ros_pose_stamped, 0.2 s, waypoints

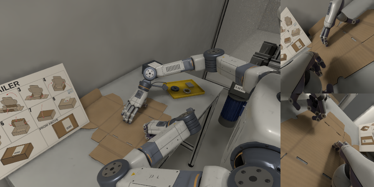R 555 -174 -2, 3 1 -100, -1 100 1, 96, tips 15 -36 106, 21 130 107, 4 131 108, -12 131 104, -31 124 84. L 405 -67 16, 15 1 -99, -99 -3 -15, 28, tips 16 -17 106, 16 -77 108, 6 -44 74, -10 -40 66, -21 -39 60. Base. Camera 171 491 675, 41 -71 -57, -84 -54 7
right_pose: {position: {x: 0.5555, y: -0.1736, z: -0.0023}, orientation: {x: -0.006, y: 1.000, z: 0.006, w: 0.014}}
right_gripper: {position: 0.0960}
right_thumb: {thumb_x: 0.0151, thumb_y: -0.0365, thumb_z: 0.1060}
right_index: {index_x: 0.0212, index_y: 0.1297, index_z: 0.1066}
right_middle: {middle_x: 0.0040, middle_y: 0.1310, middle_z: 0.1079}
right_ring: {ring_x: -0.0124, ring_y: 0.1309, ring_z: 0.1042}
right_little: {little_x: -0.0306, little_y: 0.1243, little_z: 0.0843}
left_pose: {position: {x: 0.4047, y: -0.0669, z: 0.0161}, orientation: {x: -0.717, y: 0.693, z: -0.052, w: 0.054}}
left_gripper: {position: 0.0280}
left_thumb: {thumb_x: 0.0162, thumb_y: -0.0172, thumb_z: 0.1065}
left_index: {index_x: 0.0160, index_y: -0.0766, index_z: 0.1078}
left_middle: {middle_x: 0.0059, middle_y: -0.0437, middle_z: 0.0744}
left_ring: {ring_x: -0.0100, ring_y: -0.0401, ring_z: 0.0658}
left_little: {little_x: -0.0210, little_y: -0.0389, little_z: 0.0595}
base: {forward: 0.0000, left: 0.0000, turn_left: 0.000}

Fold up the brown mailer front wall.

right_pose: {position: {x: 0.5520, y: -0.1773, z: -0.0221}, orientation: {x: -0.012, y: 0.999, z: -0.035, w: 0.002}}
right_thumb: {thumb_x: 0.0157, thumb_y: -0.0352, thumb_z: 0.1071}
right_middle: {middle_x: 0.0058, middle_y: 0.1128, middle_z: 0.1185}
right_ring: {ring_x: -0.0123, ring_y: 0.1309, ring_z: 0.1042}
right_little: {little_x: -0.0309, little_y: 0.1257, little_z: 0.0834}
left_pose: {position: {x: 0.4044, y: -0.0679, z: -0.0010}, orientation: {x: -0.717, y: 0.693, z: -0.048, w: 0.050}}
left_gripper: {position: 0.0282}
left_thumb: {thumb_x: 0.0163, thumb_y: -0.0166, thumb_z: 0.1071}
left_index: {index_x: 0.0157, index_y: -0.0767, index_z: 0.1078}
left_middle: {middle_x: 0.0059, middle_y: -0.0437, middle_z: 0.0745}
left_little: {little_x: -0.0207, little_y: -0.0389, little_z: 0.0596}
base: {forward: 0.0000, left: -0.0001, turn_left: 0.000}
